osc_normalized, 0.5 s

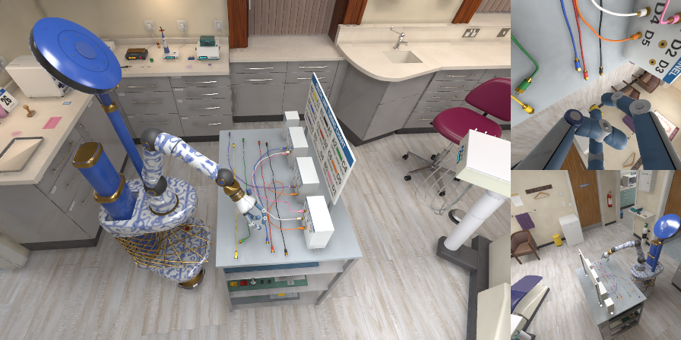R 563 -283 1030, 54 -45 -71, 55 -45 70, 26, tips 0 29 102, 15 9 147, -15 8 147. Base. Camera 496 -793 1968, 6 65 -75, 100 -7 2

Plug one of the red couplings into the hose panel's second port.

[0.156, -0.144, -0.156, -0.006, 0.001, -0.536, 0.64, 0.000, 0.000, 0.000, 0.000, 0.000, 0.000, 0.000, 0.000, 0.000, 0.000, 0.000, 0.000]
